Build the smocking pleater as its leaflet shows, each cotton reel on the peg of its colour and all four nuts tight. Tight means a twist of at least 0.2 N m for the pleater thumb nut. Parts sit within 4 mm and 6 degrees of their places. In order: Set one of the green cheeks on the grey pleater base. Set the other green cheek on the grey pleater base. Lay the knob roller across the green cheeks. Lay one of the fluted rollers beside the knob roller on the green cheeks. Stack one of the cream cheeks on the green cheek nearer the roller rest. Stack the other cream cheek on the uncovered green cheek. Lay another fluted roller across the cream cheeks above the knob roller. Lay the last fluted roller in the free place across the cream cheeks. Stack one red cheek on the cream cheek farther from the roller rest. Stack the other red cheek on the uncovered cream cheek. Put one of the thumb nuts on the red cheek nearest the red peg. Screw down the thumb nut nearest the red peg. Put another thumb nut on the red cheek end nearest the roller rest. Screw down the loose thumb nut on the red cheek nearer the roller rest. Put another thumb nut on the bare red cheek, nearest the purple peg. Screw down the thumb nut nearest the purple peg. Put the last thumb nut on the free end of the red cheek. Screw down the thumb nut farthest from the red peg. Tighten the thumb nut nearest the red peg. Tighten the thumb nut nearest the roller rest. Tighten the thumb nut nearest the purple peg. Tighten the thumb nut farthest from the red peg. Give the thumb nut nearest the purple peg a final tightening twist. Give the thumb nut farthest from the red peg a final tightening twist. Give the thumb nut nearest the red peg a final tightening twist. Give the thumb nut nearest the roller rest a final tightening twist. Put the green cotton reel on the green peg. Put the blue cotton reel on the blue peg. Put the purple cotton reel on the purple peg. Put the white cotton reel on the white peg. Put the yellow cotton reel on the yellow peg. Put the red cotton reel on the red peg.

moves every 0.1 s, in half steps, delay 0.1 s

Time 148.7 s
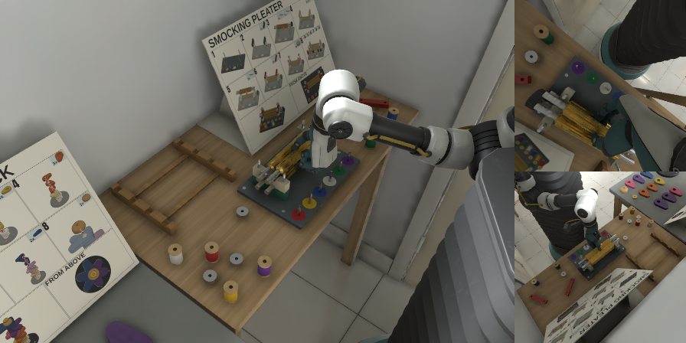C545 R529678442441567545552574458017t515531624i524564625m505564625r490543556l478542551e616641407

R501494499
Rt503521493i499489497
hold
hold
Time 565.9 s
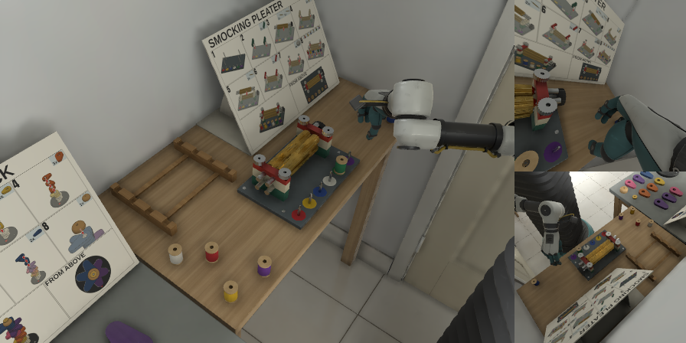C545 R573675467498599514493485599039t515520624i524574626m506574625r490540566l478539559e654636415

R568498587504538499500
R570498586504538499500
R564500580503536500500
R559500574501534499500
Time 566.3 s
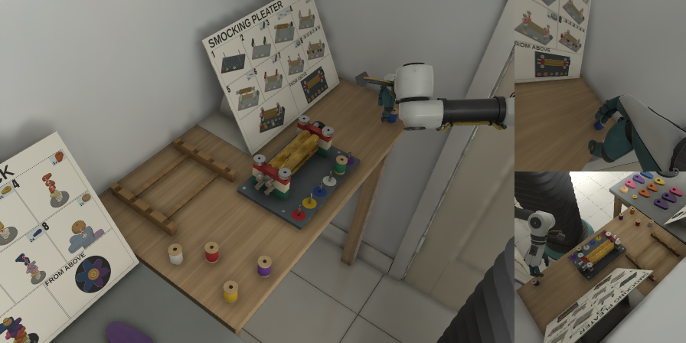C545 R587675485503599516519484597039t515520624i524574626m506574625r490540566l478539559e659627429

R546504558501526499500
R534504543501520499500
R520508523
R507506510501504499500
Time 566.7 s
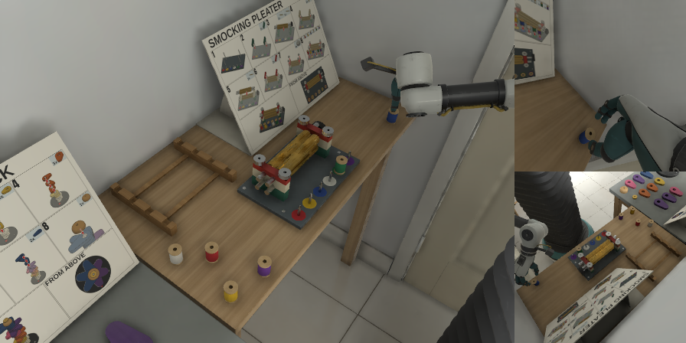C545 R596677496506599516535483592039t515520624i524574626m506574625r490540566l478539560e660620436

R501504501501502499500
hold
hold
hold
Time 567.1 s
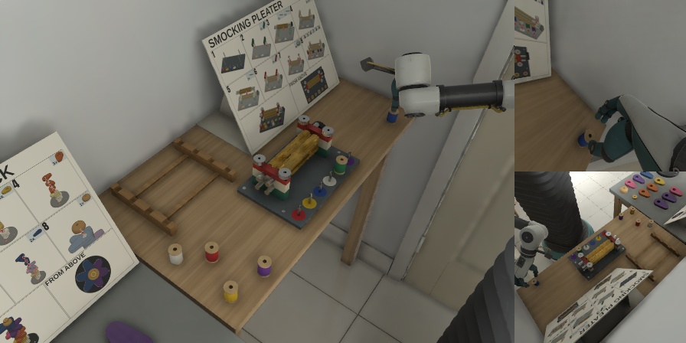C545 R597678497506598516536482592039t515520624i524574626m506574625r490540566l478539560e659621436

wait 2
R500518497
R501538496
R501546496
R500534497
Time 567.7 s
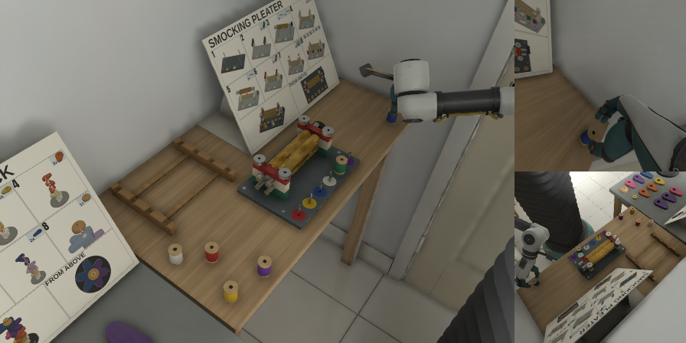C545 R597683496506598516536483592039t515520624i524574626m506574625r490540566l478539560e658623434

R499518499
hold
hold
Rt500505500i500494500m500495500
hold
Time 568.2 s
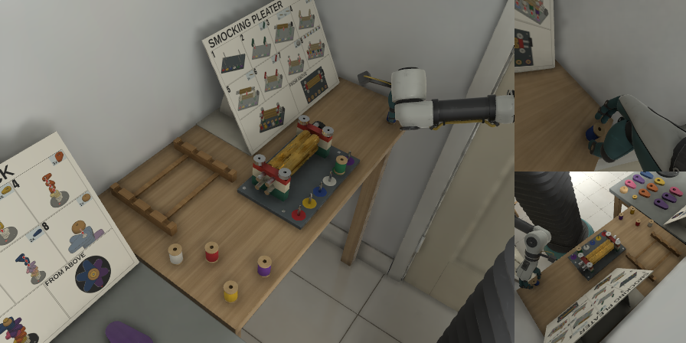C545 R597687496506598516536482592039t515520624i524574626m506574625r490540566l478539560e657626431

Rt500505500i500494500m500495500
Rt500504500i500493500m500495500
Rt500504500i500494500m500495500
Rt500504500i500493500m500495500
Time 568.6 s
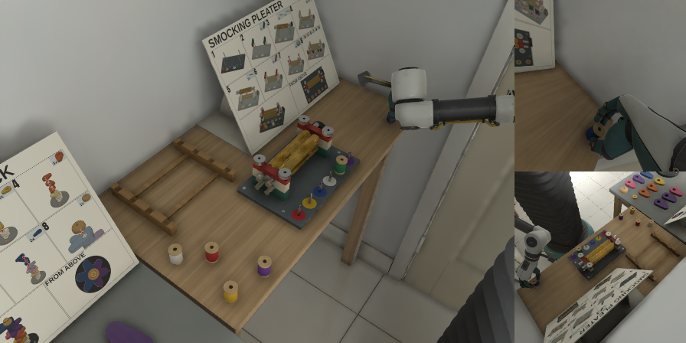C545 R597687496506598516536482592027t515525624i524567626m506568626r490540566l478539560e657626431

Rt500504500m500494500
Rt500501499i499497499m500499499
Rt501507498i499496498m500498498r500500499l501500499
Rt501513497i499494498m500496498r500500497l501500497
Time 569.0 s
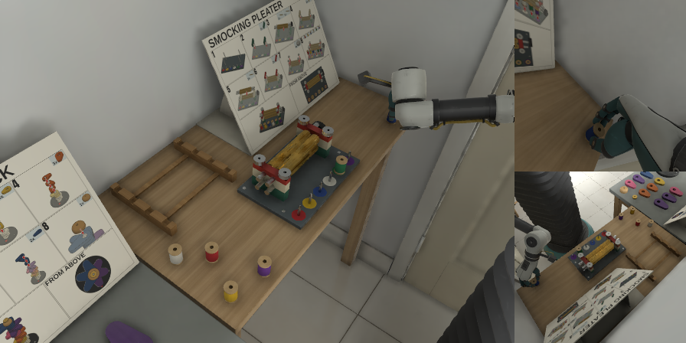C545 R597687496506598516536482592022t515526625i524562626m506564626r490540566l478539560e657626431

Rt502516496i499493498m500494498
Rr500500497l501500497
Ri498491497m500493497r500500497l501500498
Rl500500498
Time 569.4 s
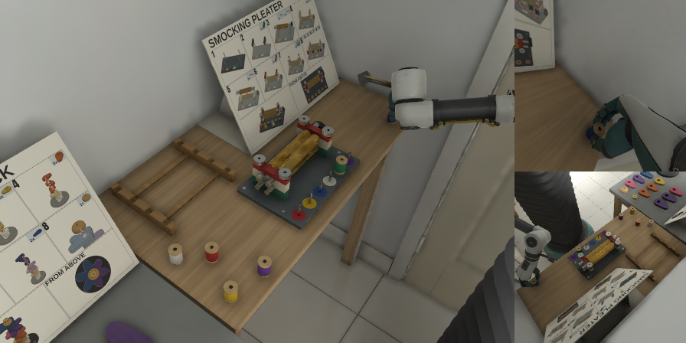C545 R597687496506598516536482592019t515528624i524562626m506564625r490540563l479539556e657626431

Rr500500497l500500498
hold
R497490494500498500500m499494498r500501497l500501498
R493476490500494500500
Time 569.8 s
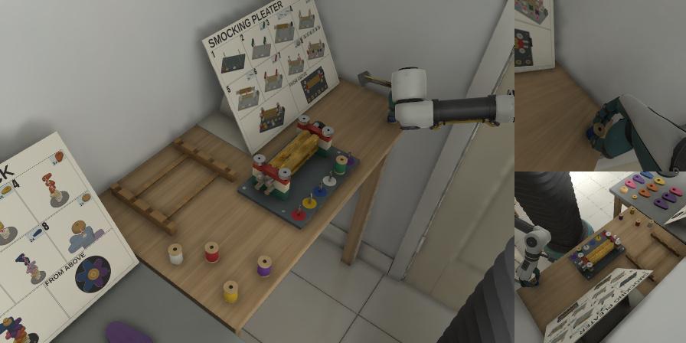C545 R597687496506598516536482592019t515528624i524561625m507564625r490540559l479539554e657626431

R480462474500484500500
R464458452500470500500r500501498l500501498
R451462433500458500500
R444466423500454500500
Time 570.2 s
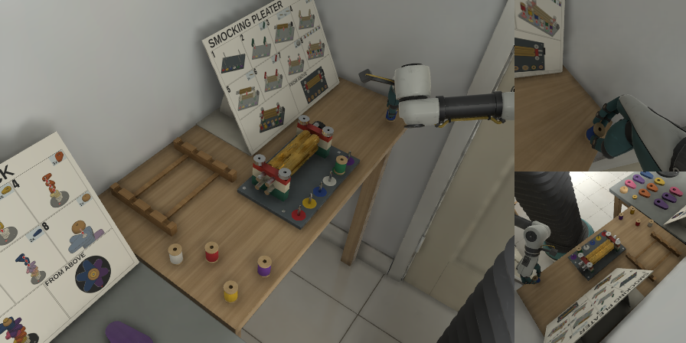C545 R593681492505598517526482595019t515528624i524561625m506563625r490541557l478541552e660624432

R443472422500452500500t502515496r499502499l500501500
R441474423500452500500
R441476423500450500500
R440476422499450501500
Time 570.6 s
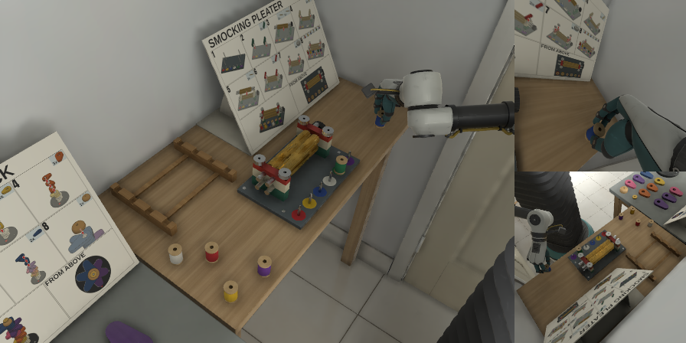C545 R582676477499598518494482598019t515528624i524561625m506563625r490543556l478542551e663628427

R441478423499452501500
R441480426500452500500
R441482423500450500500
R441482423500450500500
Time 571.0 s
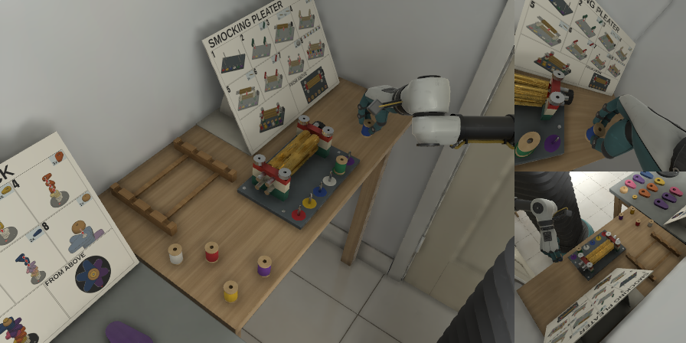C545 R570672462493598516462482591019t515528624i524561625m506563625r490543556l478542551e663633419

R441482423500452500500
R440484424499452501500
R441490423499452501500
R441492423500450500500
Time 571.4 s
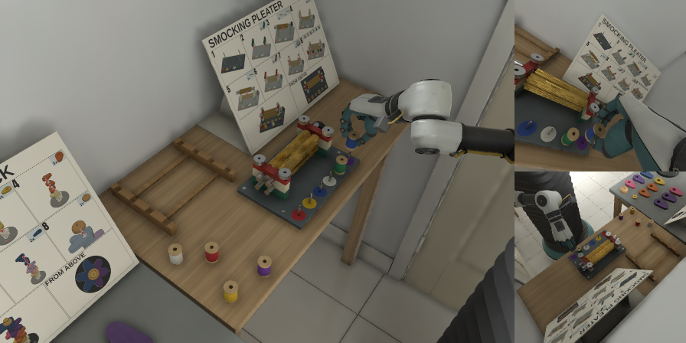C545 R558669447489598513434483573019t515528624i524561625m506563625r490543556l478542551e659638410

R444498426500452500500
R446504430500454500500
R455516443500462500500
R468526459500474500500
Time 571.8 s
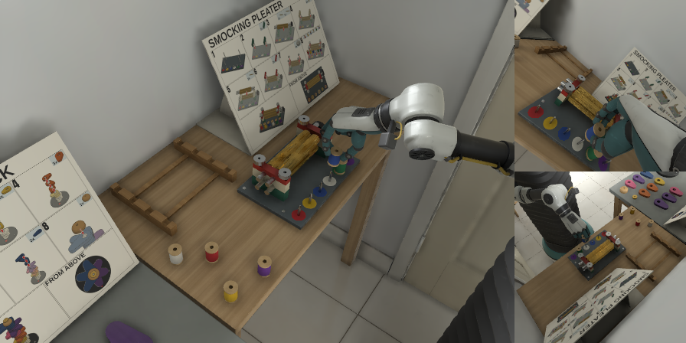C545 R547668432485598509414482548019t515528624i524561625m506563625r490543556l478542551e652641400

R482526476499484501500
R493520487
R499510496
R500504497
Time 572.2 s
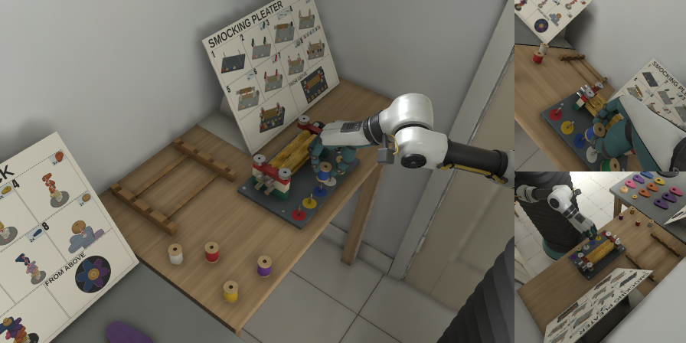C545 R542673426484598507408482536019t515528624i524561625m506563625r490543556l478542551e649642397

hold
hold
hold
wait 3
R499500499497500497500
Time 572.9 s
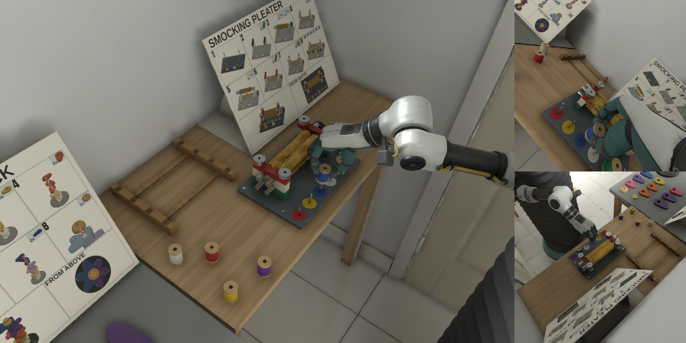C545 R542674426484598506408482536019t515528624i524561625m506563625r490543556l478542551e649642396

R497502497493500493500
R497504497492500491500
R497504497
R500508497
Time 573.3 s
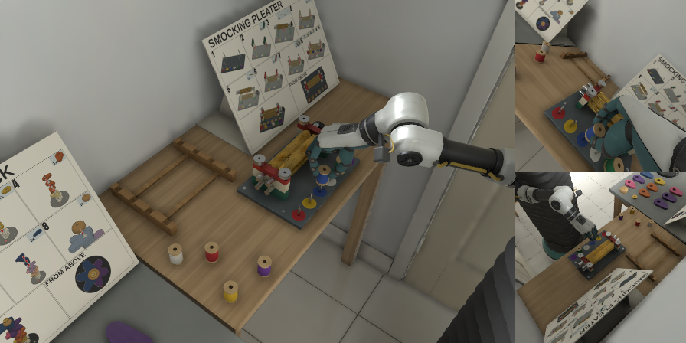C545 R542675426488599502408488536019t515528624i524561625m506563625r490543556l478542551e647642397

R500508497m500495499
R501510499
R501508499
R500508497
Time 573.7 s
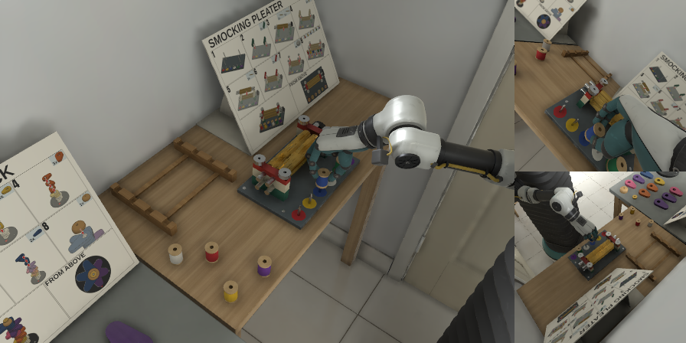C545 R542678426488599502408488536019t515528624i524562625m506563625r490543556l478542551e647642397

R500508497
R500510497
R501510499
R500508500
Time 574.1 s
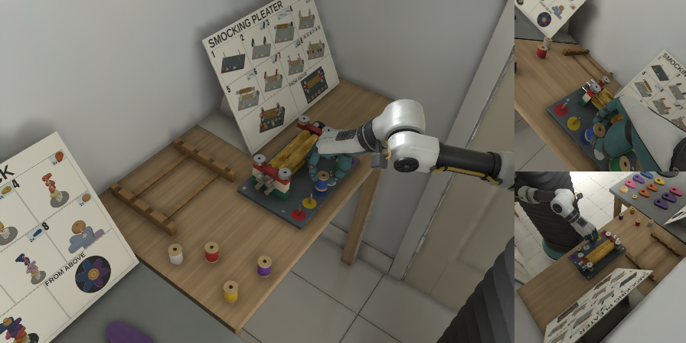C545 R542680426488599502408488536019t515528624i524562625m506563625r490543556l478542551e647642397

R499508499
R499508499
R500508497
R501508499
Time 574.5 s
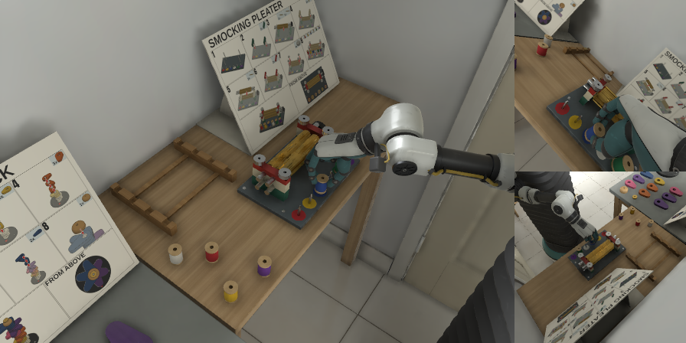C545 R542682426488599502408488536019t515528624i524562625m506563625r490543556l478542551e647642396

R500508497
R500506497
hold
hold
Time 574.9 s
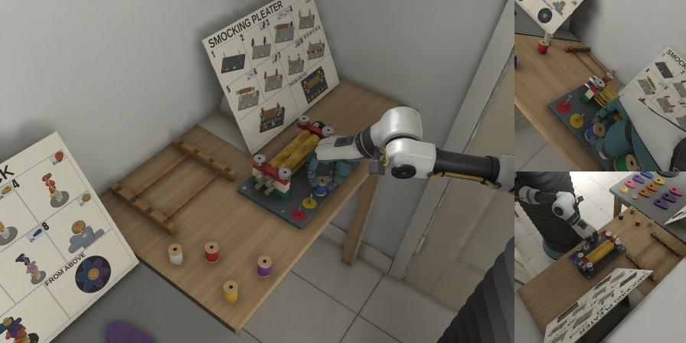C545 R542684426488599502408488536019t515528624i524562625m506563625r490543556l478542551e647642396

hold
Rt501508498i499496499m500497499
Rt500499500i500499500m500499500
Rt500498500i500502500m500502500
Rt500496500i500504500m500504500
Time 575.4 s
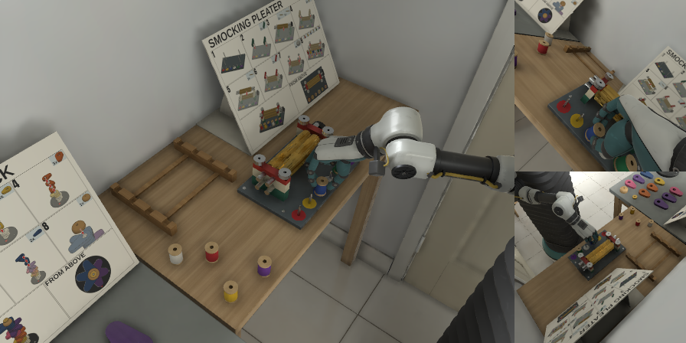C545 R542684426488599502408488536021t515527624i524562626m506564626r490543556l478542551e647642396

Rt500494500i500509500m500507500r500499502l500499501
Rr501497503l501498505
Rt500499500i499505500r500498506l500499503
Ri499501500r500499504l501499505
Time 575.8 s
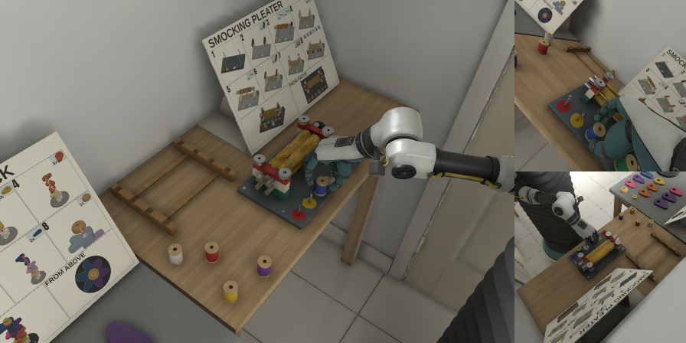C545 R542684426488599502408488536034t514521624i524571626m506571626r490541558l478540554e648642396

Rl501499504
Rr500500502
Rr500500502l500499502
Rr500500502
Rr500500502l500500501
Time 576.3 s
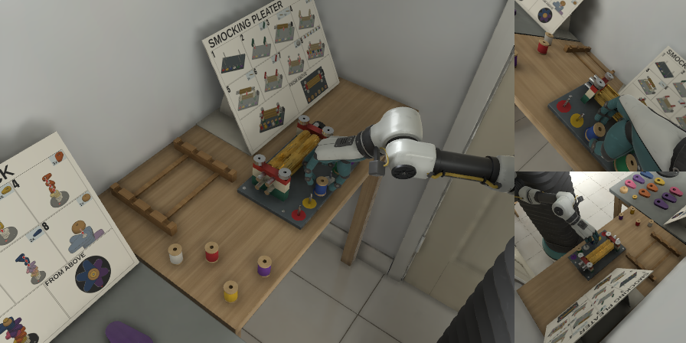C545 R542684426488599502408488536033t515523624i523571626m506571626r490540564l478539559e648642396

R499494499t500497500i500503499m501503499r500500502
R499480499r500500502
R497460494500496500500i500503500m500503500
R486444474501486501500
R472438452501472501500
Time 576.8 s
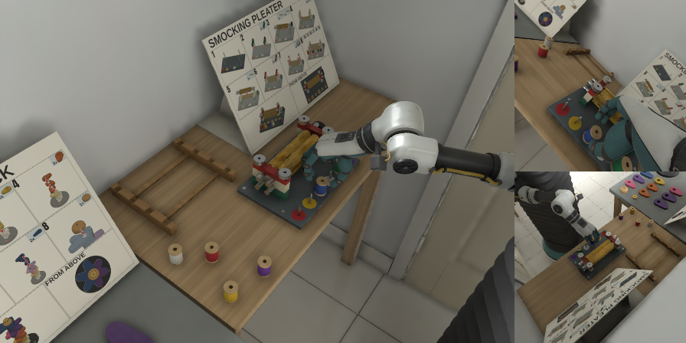C545 R541679425488599502407488535039t514520624i524574625m506574625r490540566l478539559e647642396

R458450429501460501500
R450466417501454501500
R446482413501450501500
R446492413501450501500
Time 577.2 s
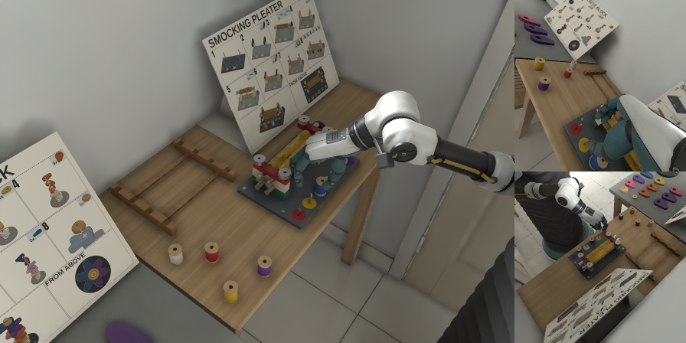C545 R533671411486599500401487508040t514520624i523575626m506575625r490540566l478539559e640643391

R450498415500450503500
R449500413500450503500
R449502413500450503500
R449506413500450503500
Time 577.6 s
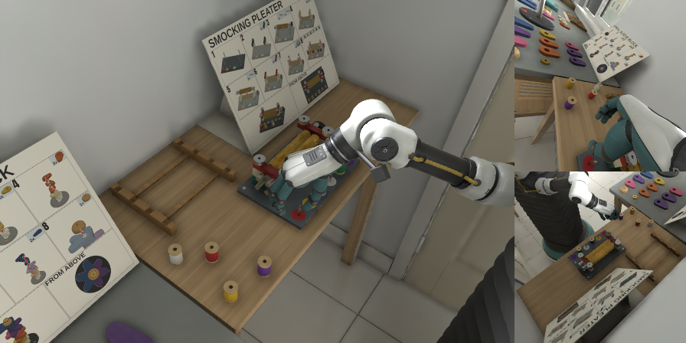C545 R522671394486599495404485474040t514520624i523575626m506575625r490540566l478539559e628642384

R451510416499452504500
R454514425499456504500
R465518439500464503500
R476520456500474503500
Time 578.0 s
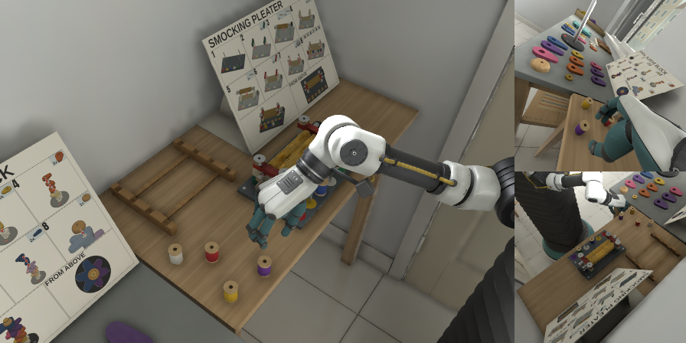C545 R513674378486599491418483446040t514520624i523575626m506575625r490540566l478539559e615637379

R488518476499486501500
R496514490
hold
hold
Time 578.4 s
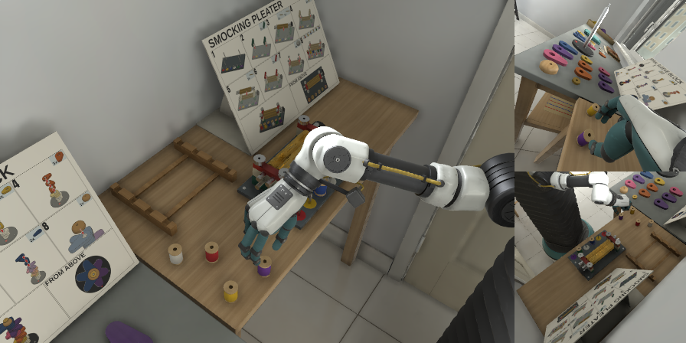C545 R510678374487598489423483438040t514520624i523575626m506575625r490540566l478539559e610635378

R501498499
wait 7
R503496497
hold
hold
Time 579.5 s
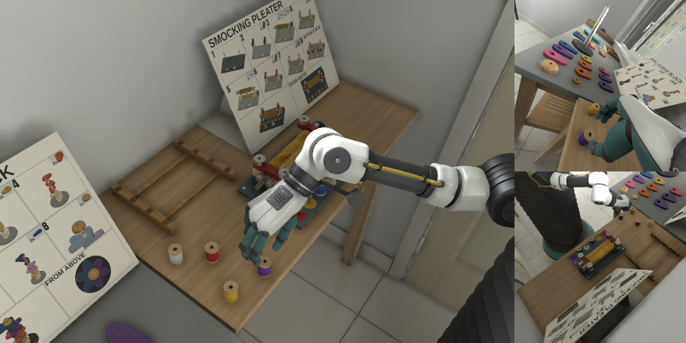C545 R510678374486598489423483439040t514520624i523575626m506575625r490540566l478539559e610635378

hold
R501518499
R501538499
R501546499
R501534499
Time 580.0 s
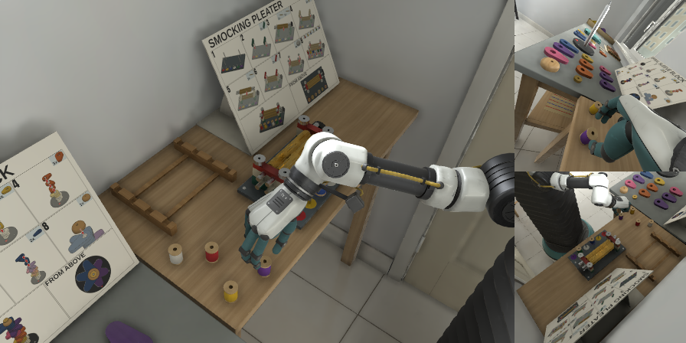C545 R510682374487598489423483439040t514520624i523575626m506575625r490540566l478539559e611635378

R501518499
hold
hold
Rt501505500i500495500m500495500
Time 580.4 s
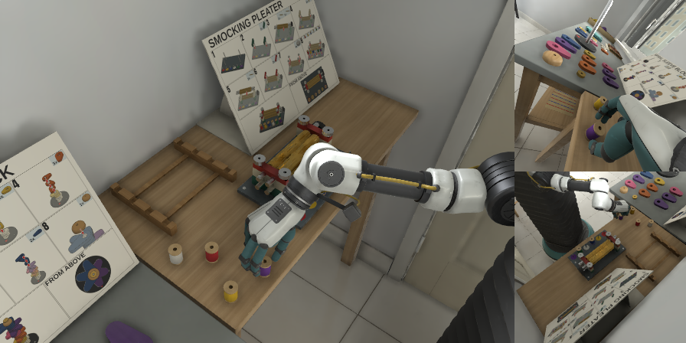C545 R510687374487598489423482439040t514520624i523575626m506575625r490540566l478539559e610635378

hold
Rt500505500i500494500m500495500
Rt500504500i500494500m500495500
Rt500504500i500494500m500495500
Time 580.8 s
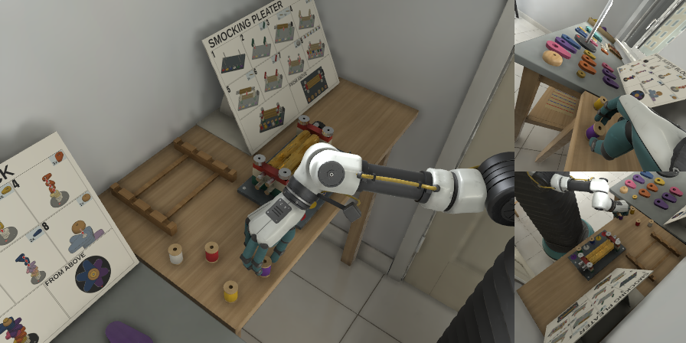C545 R510687374487598489423483439029t515525624i523569626m506569625r490540566l478539559e610635378

Rt500504500i500494500m500495500
Rt500504500i500494500m500495500
Rt500500499i500498500m500499500
Rt500506499i500497499m500498499r500500499
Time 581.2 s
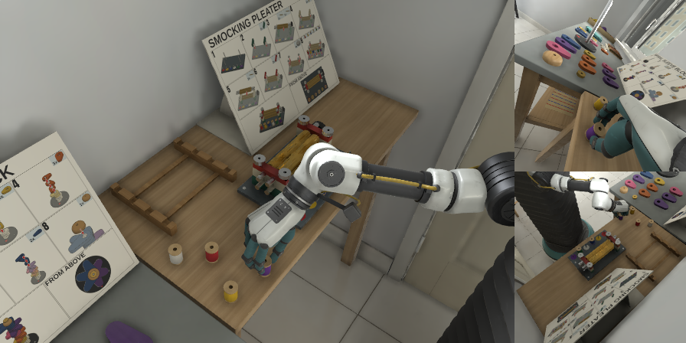C545 R510687374486598489423482439021t515527625i524563626m506564626r490540566l478539559e610635378

Rt501512497i499495498m500496498r500500497l501500497
Rt501516496i499494497m500494497
Ri499493498r500500497
Ri499492498m500493497r500500497l501501498
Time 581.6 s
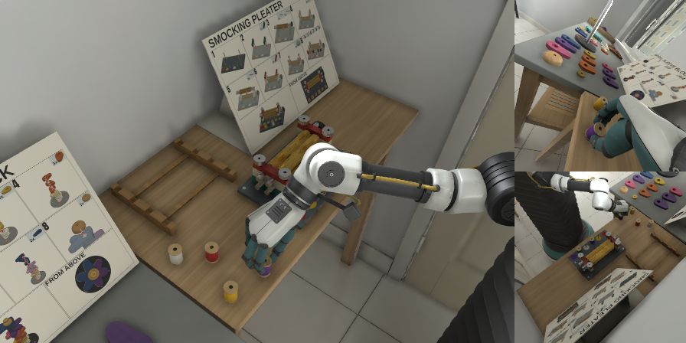C545 R510687374487598489423483439019t515529624i524563625m506564625r490540563l479539557e610635378

Rm500493498l501501498
Rt502514496r500500497l500500498
Rl500500498
R503488500r500501497l500500498
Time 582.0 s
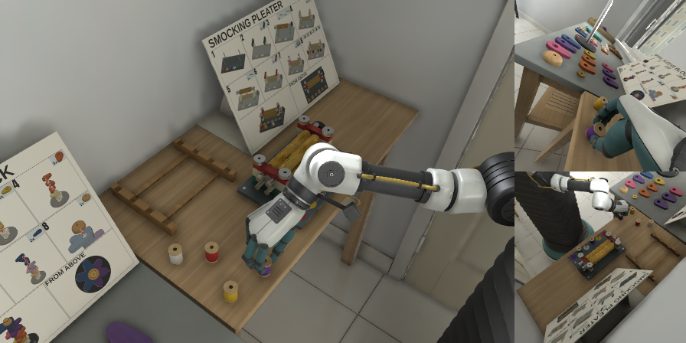C545 R510687374487598489423483439019t515529624i524562626m506564625r490540560l479540554e610635378

R506470503501502501500
R517452520501510501500r500501498l500501498
R533442546500524500500
R550444571500534500500
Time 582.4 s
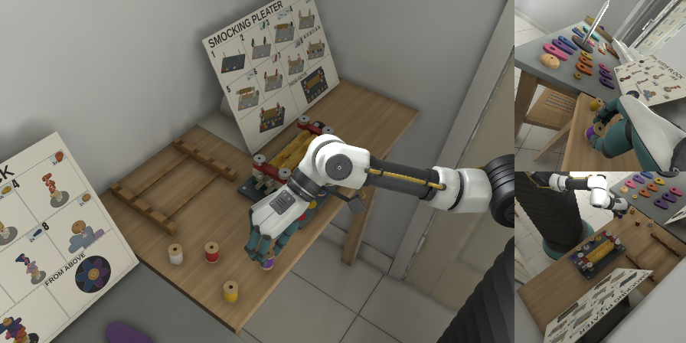C545 R512681377485598490420482442019t516529624i524562626m506564625r490541557l478541552e612636378

R559452585500542500500r499501499l500501499
R563462590500544500500
R564470594501546499500
R564476594501546499500r500501499
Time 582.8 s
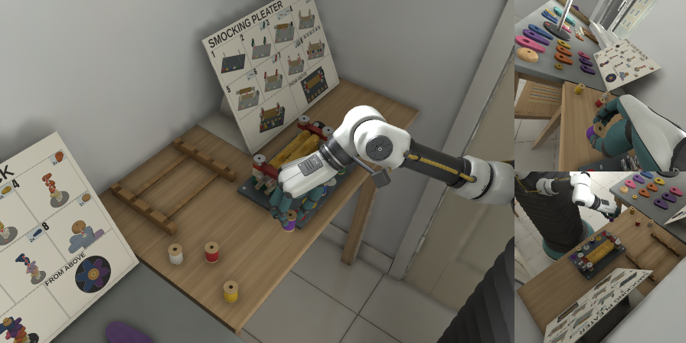C545 R523672394483598494407482467019t516529624i524562626m506564625r490542556l478542551e627641385

R564478594500548500500
R564482594500548500500
R564484594500546500500
R564486597501546499500
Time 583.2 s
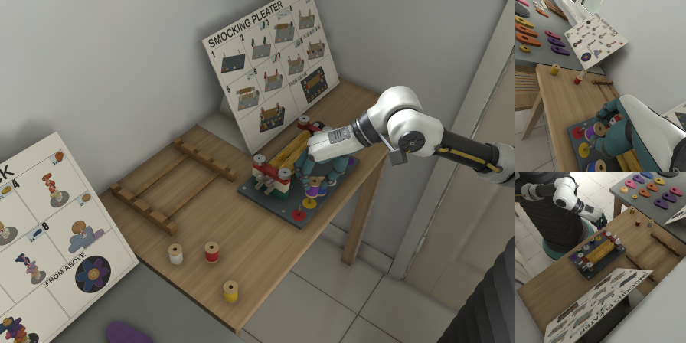C545 R536669414482598500402482498019t516529624i524562626m506564625r490543556l478542551e642642396

R563486595500548500500
R563490595500548500500
R563494595500548500500
R561502591501546499500
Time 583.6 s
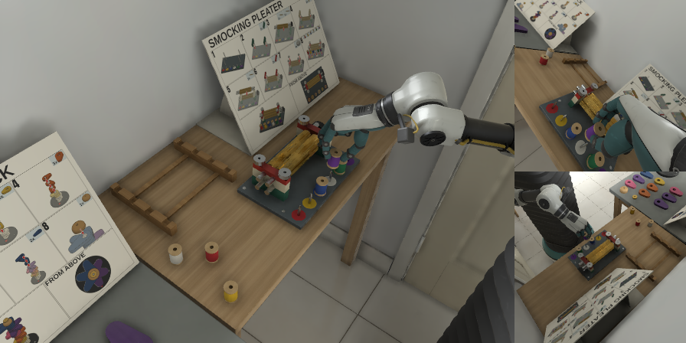C545 R549667433483598505406482530019t516529624i524562626m506564625r490543556l478542551e657637411

R558510588501544499500
R549520573501538499500
R533528551500526500500
R520530528500516500500
